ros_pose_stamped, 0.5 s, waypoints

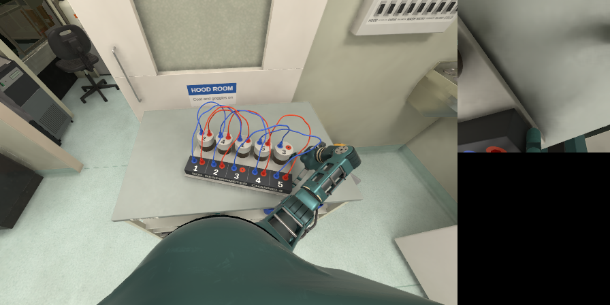R 427 -392 888, 4 10 -99, -97 -24 -7, 148, tips 0 -84 152, 73 42 152, -72 42 153. Base. Head -8 54. Camera 100 -16 1570, 58 -8 -81, -14 -99 0
pose: {position: {x: 0.4273, y: -0.3919, z: 0.8880}, orientation: {x: -0.786, y: 0.615, z: 0.014, w: 0.054}}
gripper: {position: 0.1478}
thumb: {thumb_x: 0.0000, thumb_y: -0.0839, thumb_z: 0.1524}
index: {index_x: 0.0733, index_y: 0.0423, index_z: 0.1521}
middle: {middle_x: -0.0724, middle_y: 0.0418, middle_z: 0.1526}
base: {forward: 0.0000, left: 0.0000, turn_left: 0.000}
head: {pan: -0.144, tilt: 0.950}

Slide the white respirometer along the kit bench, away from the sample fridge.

pose: {position: {x: 0.4335, y: -0.3707, z: 0.8894}, orientation: {x: -0.790, y: 0.610, z: 0.021, w: 0.057}}
thumb: {thumb_x: 0.0000, thumb_y: -0.0848, thumb_z: 0.1520}
index: {index_x: 0.0733, index_y: 0.0422, index_z: 0.1521}
middle: {middle_x: -0.0733, middle_y: 0.0417, middle_z: 0.1527}
